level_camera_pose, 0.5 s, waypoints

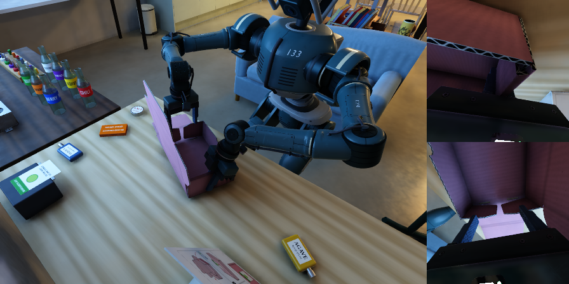R -101 582 719, -1 100 0, -86 -1 -52, 90. L -3 646 492, -38 90 -20, 46 0 -89, 10. Base. Camera 671, 1 68 73, 100 -2 0
R475646430499600500414499448090 L499662373462590480546500411010 B500500500

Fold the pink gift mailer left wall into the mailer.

R475648430499600501415500448090 L499668373462591481546500411008
